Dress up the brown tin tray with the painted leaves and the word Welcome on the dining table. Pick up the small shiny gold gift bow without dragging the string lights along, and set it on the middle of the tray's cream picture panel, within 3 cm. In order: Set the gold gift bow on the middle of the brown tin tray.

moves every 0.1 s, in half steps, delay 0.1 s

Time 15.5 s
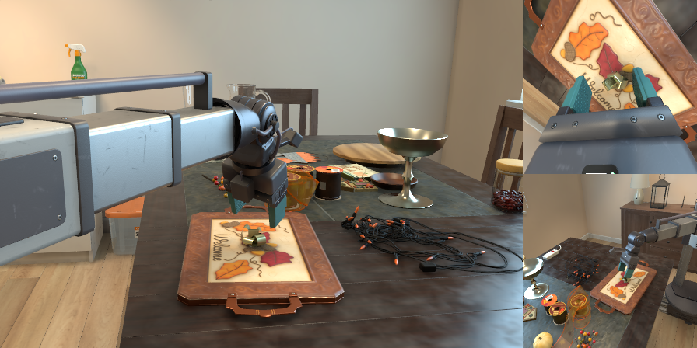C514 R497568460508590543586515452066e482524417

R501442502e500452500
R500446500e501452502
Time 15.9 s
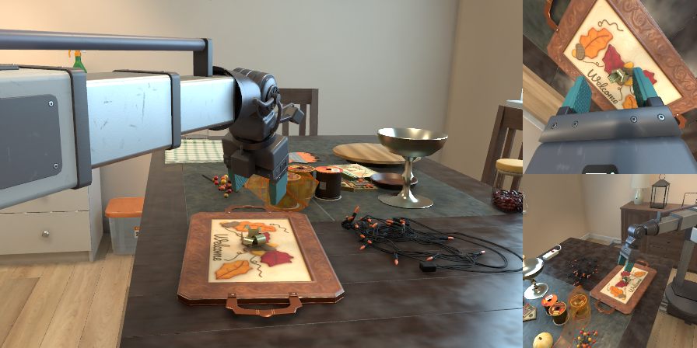C514 R497558460508590543586515452066e482514417

hold
hold
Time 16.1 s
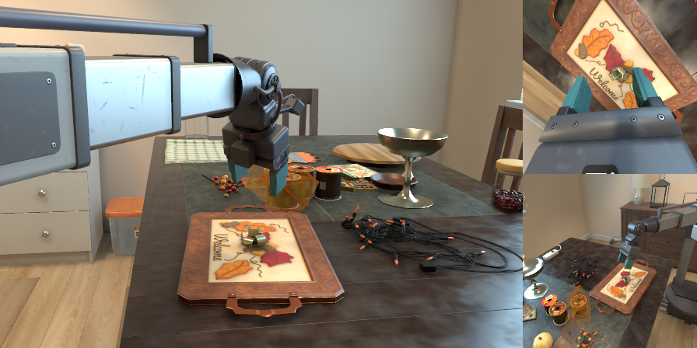C514 R497555460508591542586515452066e482511418

hold
hold
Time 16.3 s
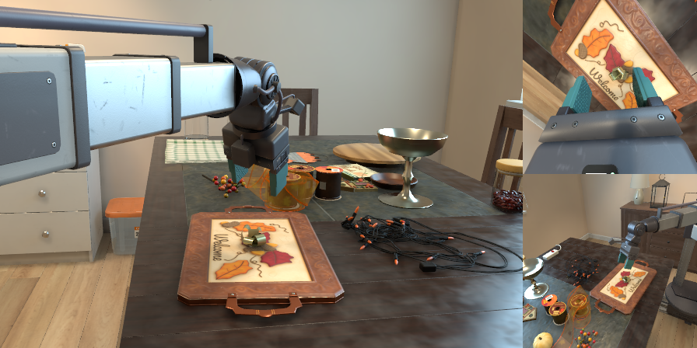C514 R497555460508591542586515452066e482511418

hold
hold
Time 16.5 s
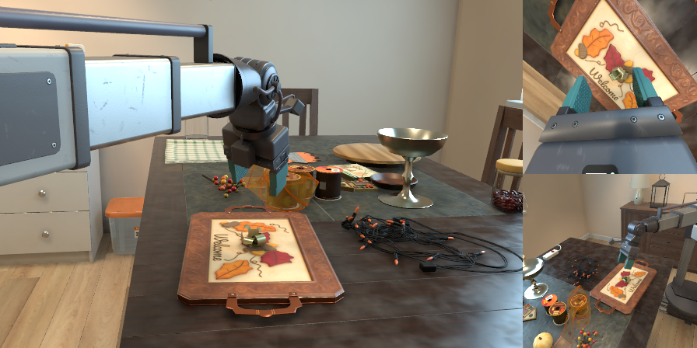C514 R497555460508591542586515452066e482511418

hold
hold
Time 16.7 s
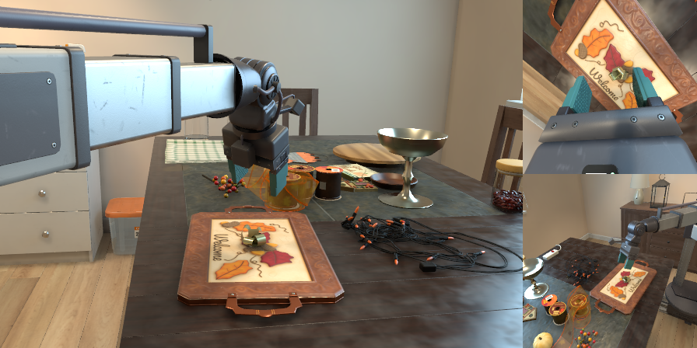C514 R497555460508591542586515452066e482511418

hold
hold
